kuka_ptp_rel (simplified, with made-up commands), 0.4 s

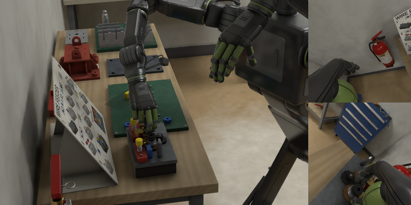R joints 109 50 -123 108 -61 36 142, 443 -140 966, 1 0 -100, 24 97 0, 30, tips 15 24 124, 23 69 126, 6 70 125, -10 41 66, -22 39 60. L joints 128 54 -80 113 95 -100 60, 404 211 1278, 0 0 -100, -100 0 0, 96, tips 15 12 123, 21 -106 124, 4 -106 125, -13 -107 122, -28 -104 102. Torso joints 447. Base. Camera 1109 1028 1766, -45 -76 -47, -85 53 -4

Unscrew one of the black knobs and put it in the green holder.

R: PTP_REL {A1 -4.27, A2 -0.60, A3 5.13, A4 -4.33, A5 5.94, A6 7.15, A7 -13.40}
R: GRIP(16.5)
R: SET_thumb({thumb_x -0.3, thumb_y 7.7, thumb_z -0.9})
R: SET_index({index_x 0.1, index_y -7.3, index_z -0.9})
R: SET_middle({middle_x 0.0, middle_y -5.7, middle_z -1.0})
